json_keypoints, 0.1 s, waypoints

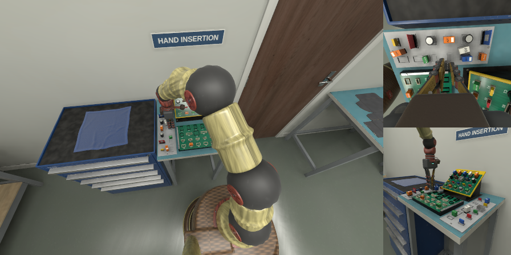R 576 279 61, 1 0 -100, 100 5 1, 14. Camera 50 192 818, 55 -5 -84, -8 -100 0
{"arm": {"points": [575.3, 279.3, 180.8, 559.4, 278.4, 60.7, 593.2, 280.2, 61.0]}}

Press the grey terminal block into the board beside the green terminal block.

{"arm": {"points": [549.4, 235.7, 196.3, 535.5, 235.0, 76.4, 562.6, 236.7, 76.3]}}
